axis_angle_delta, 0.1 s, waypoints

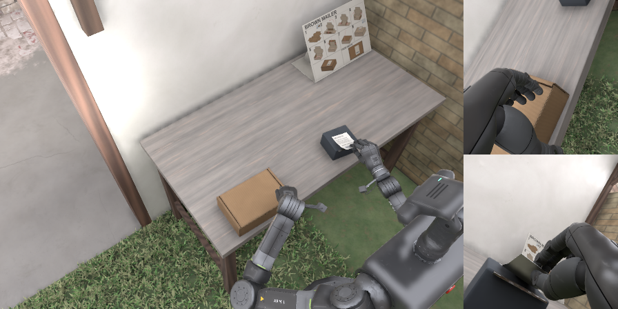R 480 -350 888, 86 -20 -46, 45 -10 89, 0, tips 16 42 123, 21 53 125, 4 52 125, -12 48 121, -27 50 109. L 421 61 912, 1 0 -100, -77 64 0, 78, tips 15 0 124, 21 -93 125, 4 -93 125, -12 -93 122, -28 -95 107. Base. Camera -1 580 2153, 49 -32 -81, -59 -81 -3

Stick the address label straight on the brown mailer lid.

right position: -0.6 0.2 3.1; rotation: 0.83 0.39 0.41 0.4; thumb: 0.2 1.0 -0.5; index: 0.0 -0.8 -0.3; middle: 0.0 -0.4 -0.2; ring: 0.0 0.0 0.0; little: 0.0 0.0 0.0
left position: 0.0 0.0 0.0; gripper: 7.7; thumb: 0.0 -0.1 0.0; index: 0.0 -0.1 0.0; middle: 0.0 0.0 0.0; ring: 0.0 0.0 0.0; little: 0.0 0.0 0.0
base: 0.0 0.0 0.0
